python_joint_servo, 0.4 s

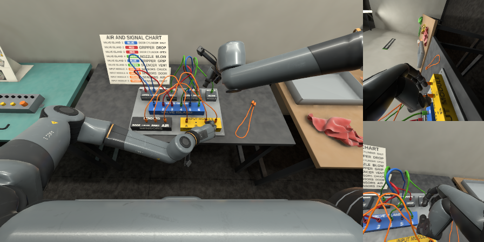R joints 103 65 -117 119 54 -49 131, 598 -111 280, 4 36 -93, 86 -49 -15, 9, tips 17 28 107, 26 64 109, 6 44 75, -13 40 67. L joints 56 34 -105 105 -30 -48 58, 450 -107 121, 69 -3 -72, -16 97 -20, 25, tips 17 -26 123, 25 -67 125, 6 -67 125, -14 -68 121. Torso joints 773. Base. Head 0 57. Camera 120 -1 715, 54 0 -84, 0 -100 0
right.servo_j([1.798, 1.128, -2.043, 2.085, 0.941, -0.856, 2.287])
right.gripper.move(0.009)
right.move_thumb(0.017, 0.028, 0.107)
right.move_index(0.026, 0.064, 0.109)
right.move_middle(0.006, 0.044, 0.075)
right.move_ring(-0.013, 0.040, 0.067)
left.servo_j([0.979, 0.594, -1.824, 1.832, -0.515, -0.829, 1.014])
left.gripper.move(0.025)
left.move_thumb(0.017, -0.026, 0.123)
left.move_index(0.025, -0.067, 0.125)
left.move_middle(0.006, -0.067, 0.125)
left.move_ring(-0.014, -0.068, 0.121)
torso.move(0.773)
base.move(0.000, 0.000, 0.000)
head.move(-0.001, 0.999)

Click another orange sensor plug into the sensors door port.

right.servo_j([1.873, 1.182, -2.121, 2.120, 0.933, -0.877, 1.998])
right.move_thumb(0.017, 0.028, 0.108)
right.move_index(0.025, 0.064, 0.109)
right.move_ring(-0.013, 0.040, 0.066)
left.servo_j([0.933, 0.808, -1.883, 2.010, -0.603, -0.899, 1.041])
left.move_index(0.026, -0.067, 0.125)
left.move_middle(0.006, -0.068, 0.124)
left.move_ring(-0.015, -0.067, 0.121)
